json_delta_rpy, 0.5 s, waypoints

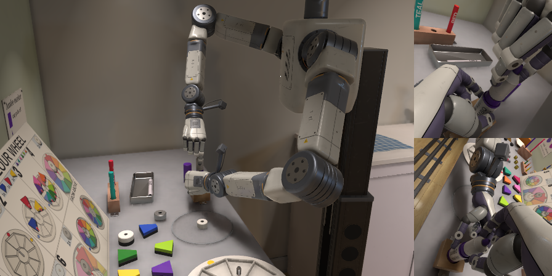R 409 7 148, 1 1 -100, -7 100 1, 19, tips 15 23 125, 15 70 125, 7 43 74, -10 40 66, -21 39 60. L 407 10 76, -13 -89 -44, -99 15 0, 12, tips 15 -30 123, 15 -68 125, 7 -45 63, -11 -43 56, -22 -42 51. Camera 386 1118 568, 0 -95 -30, -100 0 0

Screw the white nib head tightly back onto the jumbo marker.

{"right": {"position": {"x": -1.9, "y": -1.4, "z": -1.0}, "rotation": {"roll": -0.6, "pitch": 0.5, "yaw": 54.1}, "thumb": {"thumb_x": 0.1, "thumb_y": -0.2, "thumb_z": 0.0}, "index": {"index_x": 0.0, "index_y": 0.4, "index_z": 0.1}, "middle": {"middle_x": 0.0, "middle_y": -0.1, "middle_z": -0.4}, "ring": {"ring_x": -0.1, "ring_y": 0.0, "ring_z": -0.5}, "little": {"little_x": 0.4, "little_y": -0.2, "little_z": 0.2}}, "left": {"position": {"x": -0.2, "y": -0.2, "z": 0.0}, "grip": 0.00, "thumb": {"thumb_x": 4.2, "thumb_y": -36.1, "thumb_z": -17.0}, "index": {"index_x": 10.1, "index_y": 44.9, "index_z": -24.9}, "middle": {"middle_x": 0.0, "middle_y": 0.6, "middle_z": -0.1}, "ring": {"ring_x": -0.2, "ring_y": -0.2, "ring_z": -0.3}, "little": {"little_x": 0.4, "little_y": 0.0, "little_z": 0.0}}}
